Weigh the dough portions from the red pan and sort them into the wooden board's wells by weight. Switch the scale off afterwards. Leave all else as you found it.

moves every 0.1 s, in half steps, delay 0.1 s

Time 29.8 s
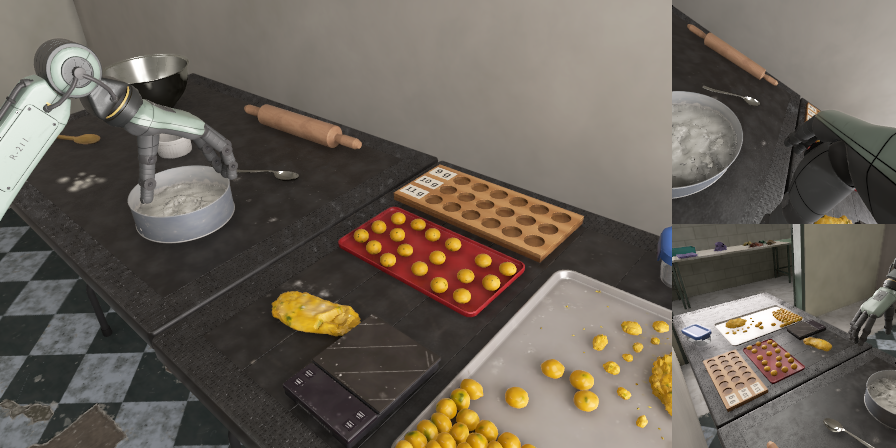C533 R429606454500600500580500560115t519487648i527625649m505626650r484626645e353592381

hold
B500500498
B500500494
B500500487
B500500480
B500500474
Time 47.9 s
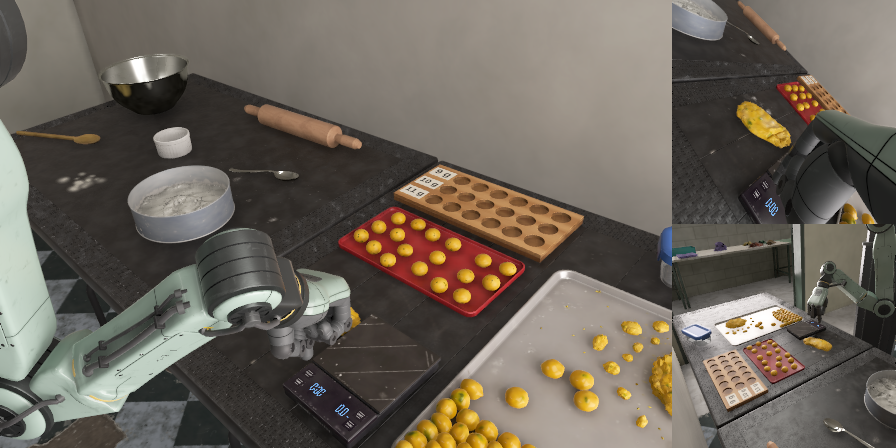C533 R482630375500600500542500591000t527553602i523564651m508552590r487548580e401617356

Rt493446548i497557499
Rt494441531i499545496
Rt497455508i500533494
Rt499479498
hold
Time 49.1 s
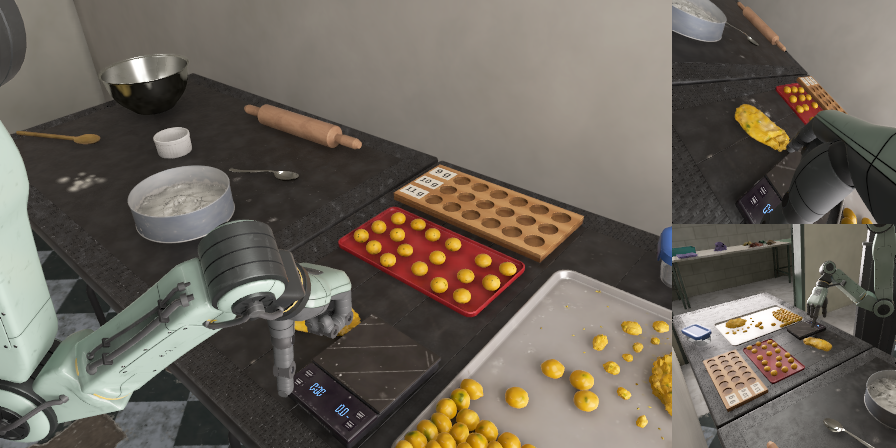C533 R483628379500600500541500591073t520492649i519615651m508552590r487548580e404618354

R521496578t500511500i500492500
R523498583502496501500t500511500i500491500
R526498588t500510500i500490500
R528498595503496499500t500511500i500489500
R527500597503496499500t500511500i500489500
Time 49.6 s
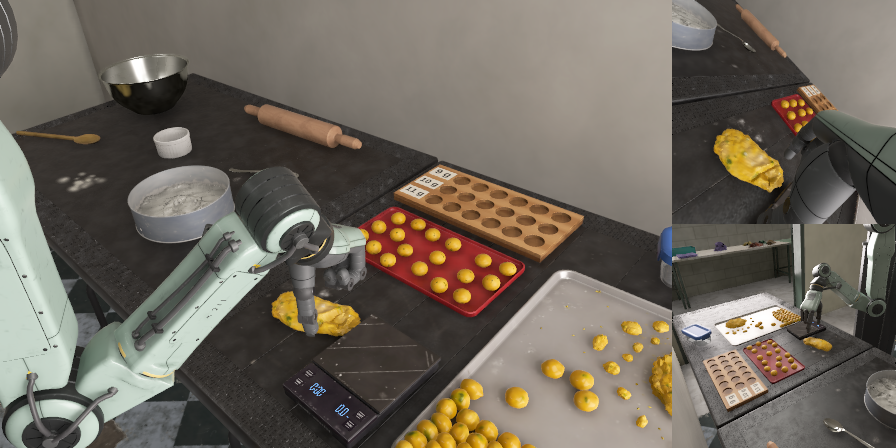C533 R489628402499600499539501592049t520508649i519600650m508552590r487548580e417619352

R527500597503496499500t500510500i500489500
R527500597503496499500t500510500i500489500
R527500597503496499500t500509500i500495500
R527500597503496499500t500509500i500495500
R526500599503496499500t500504499i501493499m500500499r500500499
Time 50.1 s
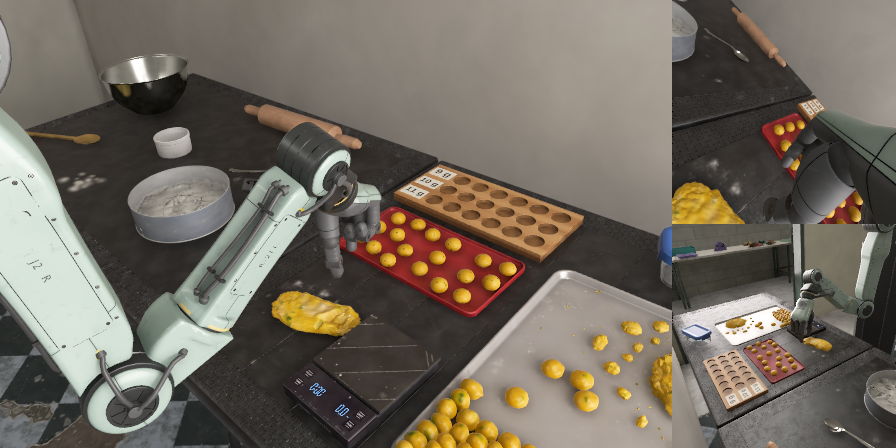C533 R497628429500600499535501594027t519524649i520587650m508552589r487548580e433618362

R527502597503496499500t500499500i500499500m500501500r500501500
R528506595503496499500t500501500i500499500m500500501r500501500
R524514581t500506499i500495499m500500501
R519524565503498499500t502519496i503481495m500500497r500500497
R514530542t500501500i500501500m500501500r500499500
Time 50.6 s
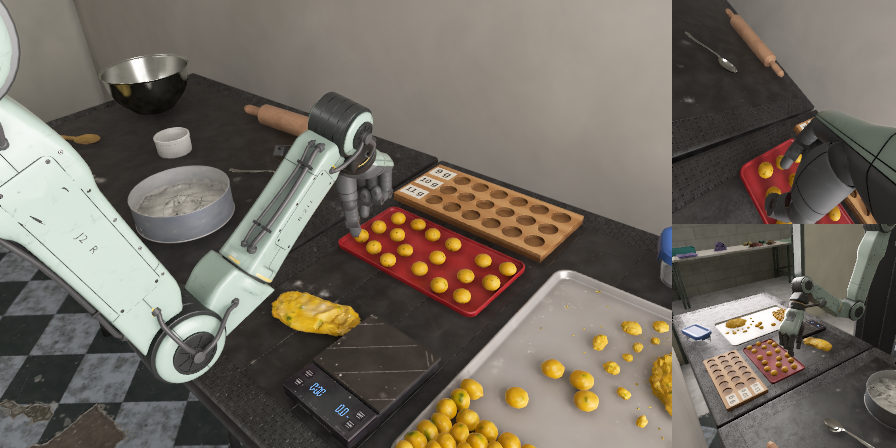C533 R503630454500600499531501595018t520530648i520581649m508552590r487549580e444614374

R508528520m500500501
R503520505i498511503
R500510500
hold
hold
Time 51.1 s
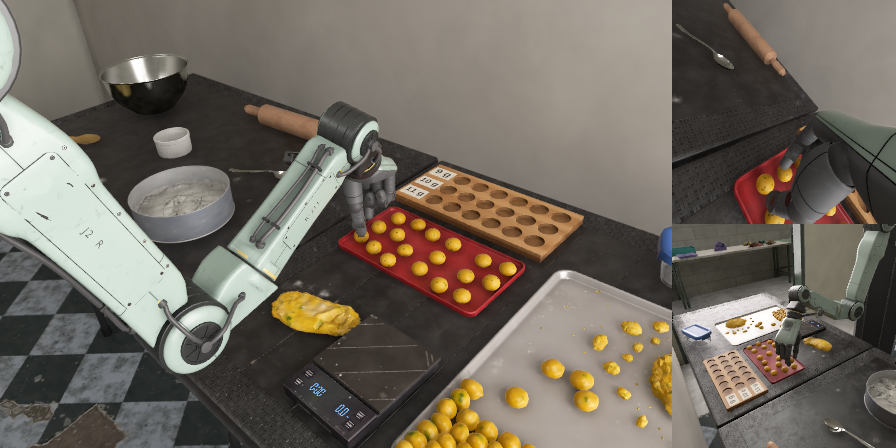C533 R504635458500600500531500595020t519529648i520584650m508552590r487548580e443615374

Rt504501501i502500500
Rt508500501i505500500
hold
Ri505500500
hold
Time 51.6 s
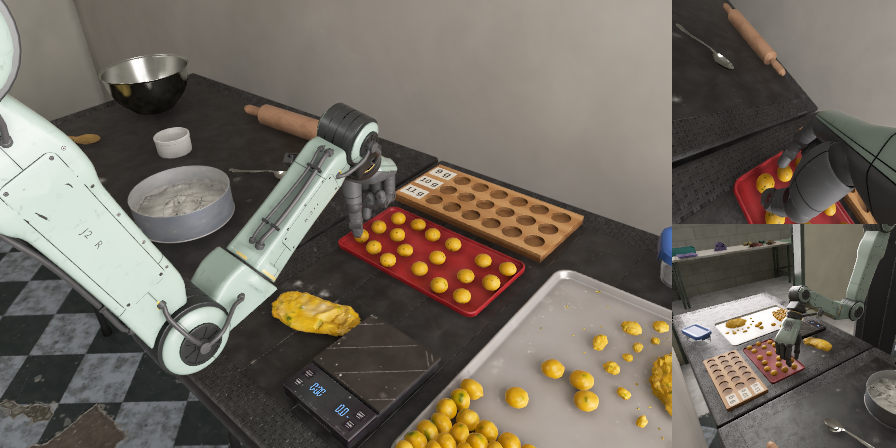C533 R505635458500600500531500595020t527529649i525584650m508552590r487548580e443615374

hold
hold
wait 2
R500514500
R500528500
R500532500
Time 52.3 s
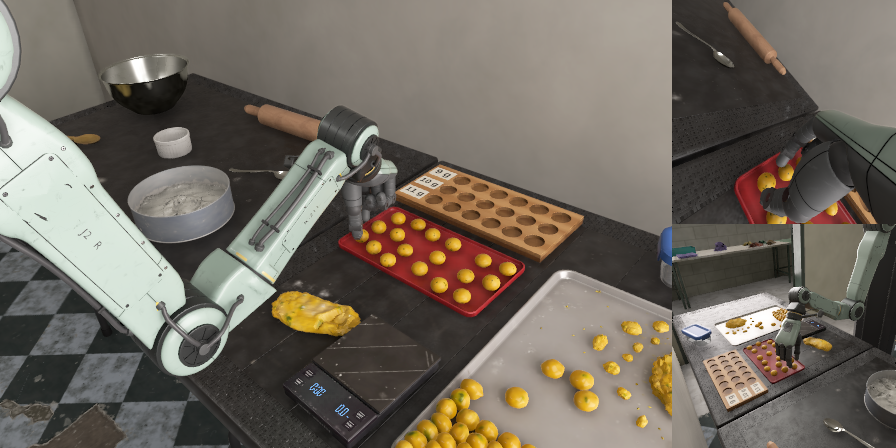C533 R505638458500600500531500595020t527529649i527584650m508552590r487548580e442615373

R500528500
R500516500
hold
R500500500
hold
Rt500506500i500493500
hold
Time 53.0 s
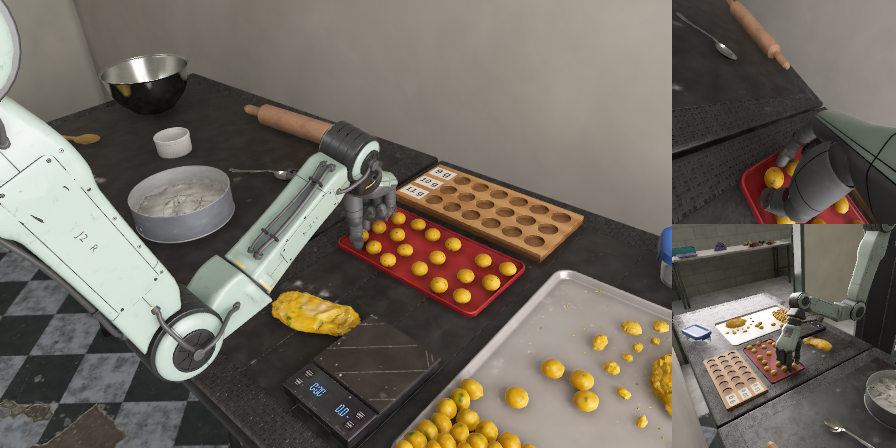C533 R505642458500600500531500595018t527530649i527582650m508552590r487548580e441615373

hold
hold
hold
hold
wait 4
R500482500
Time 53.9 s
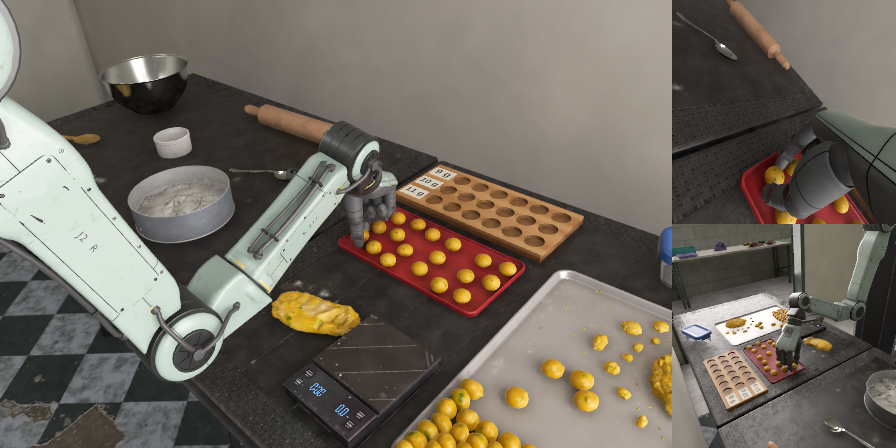C533 R505642458500600500531500595011t527534649i527577650m508552590r487548580e441615373

R500464500
R500460500
R500466500
R500480500
hold
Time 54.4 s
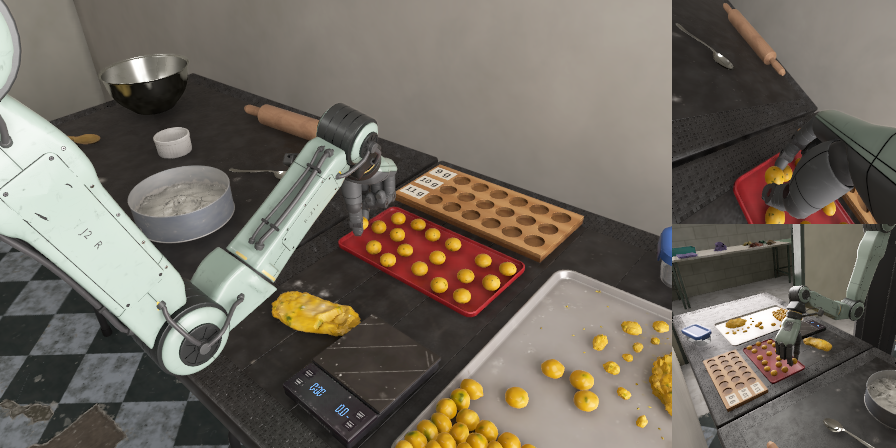C533 R505634458501600500531500595011t527534649i527577650m508552590r487548580e444614375

hold
R500486494
R499474483499502502500
R497474457500506500500
R498478430500508500500
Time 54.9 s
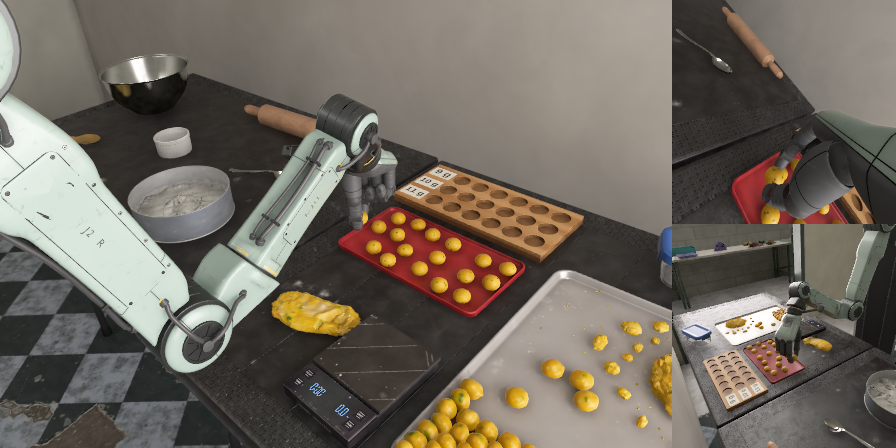C533 R504630455500600500532500595011t527534649i527577650m508552590r487548580e443615373

R496486410500512500500
R496494402500514500500
R496500398497514501500
R496500398497516501500
R494502395497516501500
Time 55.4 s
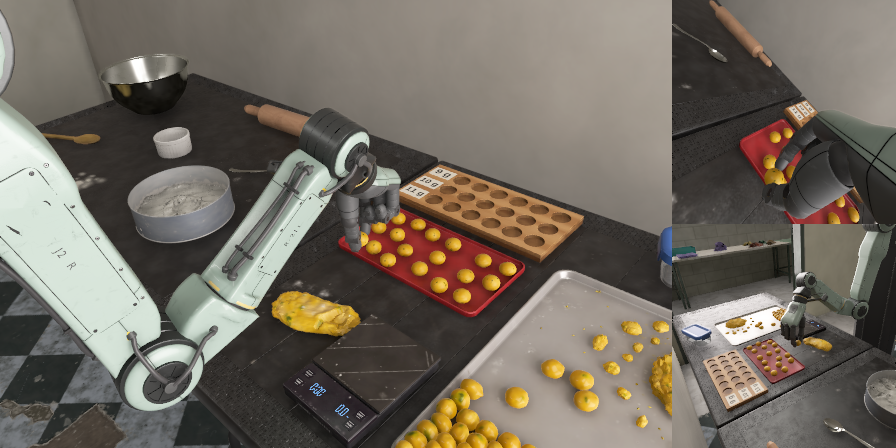C533 R503627429500600501544499590011t527534649i527577650m508552590r487548580e433618360

R494502395497516501500
R496500396498518499500
R496502398498518499500
R496502398497516501500
R497502400497514501500
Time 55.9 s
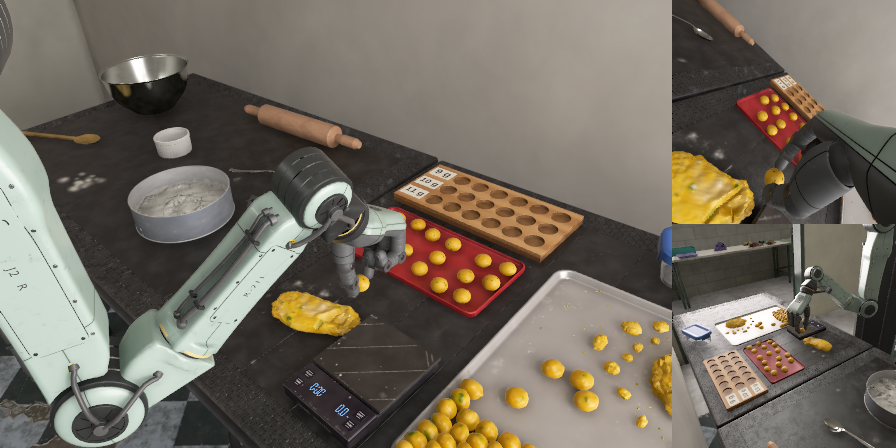C533 R502628401500600501558499582011t527534649i527577650m508552590r487548580e420619353

R496510408497512501500
R497518419497510501500
R499526439498508499500
R499532460498506499500
R499532477
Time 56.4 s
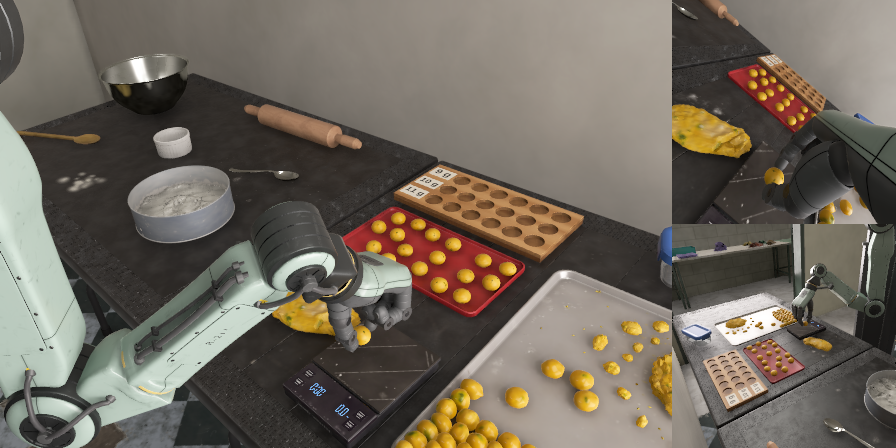C533 R501632380500600501565499576011t527534649i527577650m508552590r487548580e411619353

R499528491497502501500
R501516498498502499500
hold
hold
hold
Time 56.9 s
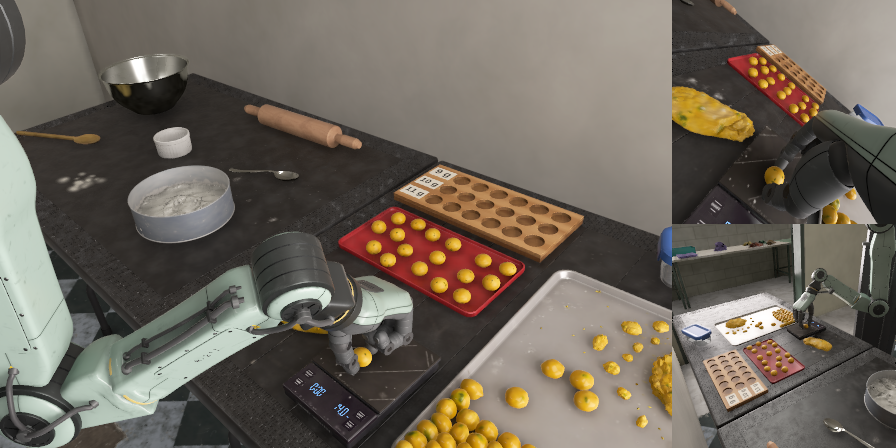C533 R501637378500600500567500575011t527534649i527577650m508552590r487548580e408619353

Rt500495500i500507500
hold
hold
hold
hold
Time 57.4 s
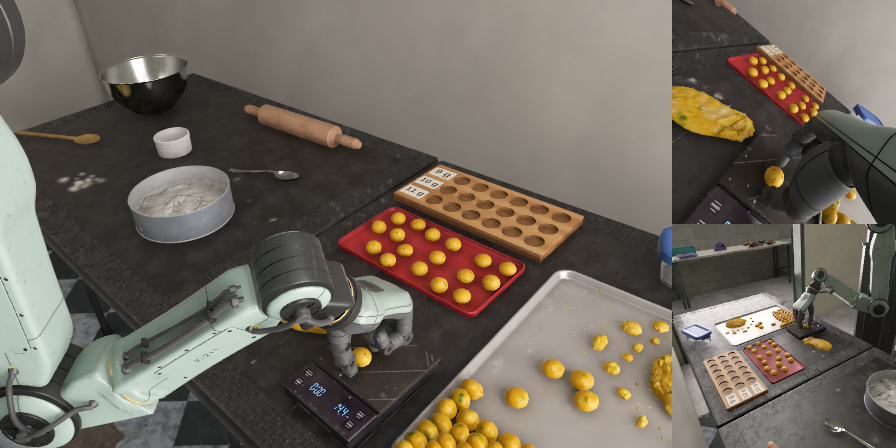C533 R501637378500600500567500575019t527530649i527584650m508552590r487548580e408619353

hold
hold
hold
hold
hold
